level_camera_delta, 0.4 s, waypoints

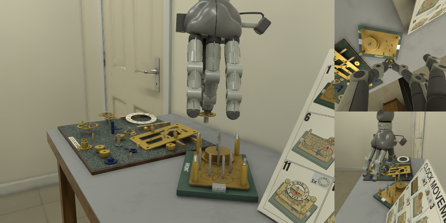R 76 95 515, -4 100 -7, -5 -8 -100, 5, tips 0 -16 175, 30 95 176, 0 12 177, -30 95 176. Base. Camera 267, 0 22 97, 100 -1 0

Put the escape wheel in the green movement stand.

R509514493500501500495t500506498i500500500m500490496r500500500 B500500500
